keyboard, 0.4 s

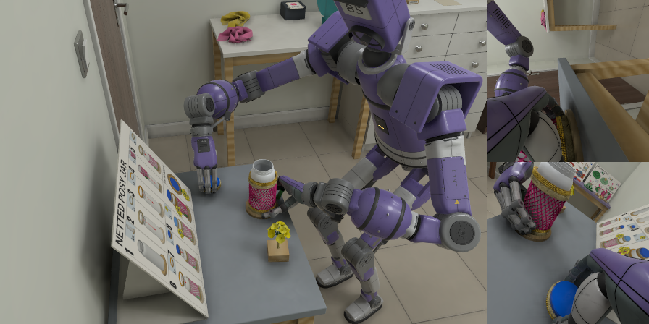R -100 793 951, 0 100 0, 14 0 -99, 55, tips 15 14 124, 21 84 125, 4 84 125, -12 79 122. L 55 799 854, -84 53 -11, 17 8 -98, 72, tips 4 -4 123, 14 -91 124, 2 -90 125, -12 -89 122. Camera 1588, 0 60 80, 100 0 0

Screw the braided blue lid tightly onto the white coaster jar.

R> d1 r5 s2 q3 x14 thumb -2 -18 8 index 1 12 3 middle -1 6 2 L> x15 thumb 0 1 0
